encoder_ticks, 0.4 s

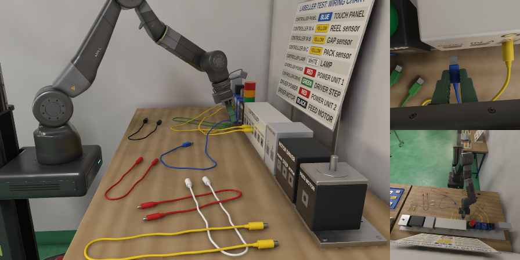R joints -19 44 78 -10 40 26, 672 118 923, 33 0 -94, -1 -100 0, 14. Torso joints 432. Base. Camera 455 -1025 1242, 6 95 -30, 100 -7 -1
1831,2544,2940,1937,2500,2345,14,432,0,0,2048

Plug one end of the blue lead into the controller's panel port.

1839,2564,2900,1945,2519,2331,0,432,0,0,2048
